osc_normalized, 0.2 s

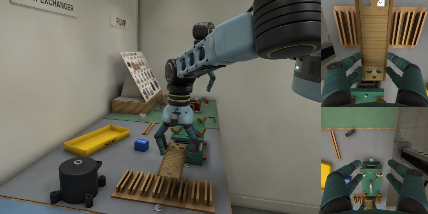R 432 -207 216, 0 0 -100, -100 1 0, 58, tips 18 -37 131, 19 37 131, -19 37 131, -19 -36 131. L 481 157 92, 1 0 -100, 100 -1 1, 52, tips 19 33 131, 19 -35 131, -19 -35 131, -19 34 131. Base. Camera 420 773 374, 17 -95 -25, -98 -18 3

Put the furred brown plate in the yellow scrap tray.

[0.000, 0.000, 0.000, 0.000, 0.000, 0.000, -0.03, 0.000, 0.000, 0.000, 0.000, 0.000, 0.000, 0.000, 0.000, 0.000, 0.000, 0.000, 0.000, -0.003, 0.001, 0.242, 0.000, 0.000, 0.000, 0.33, 0.000, 0.000, 0.000, 0.000, 0.000, 0.000, 0.000, 0.000, 0.000, 0.000, 0.000, 0.000, 0.000, 0.000, 0.000]
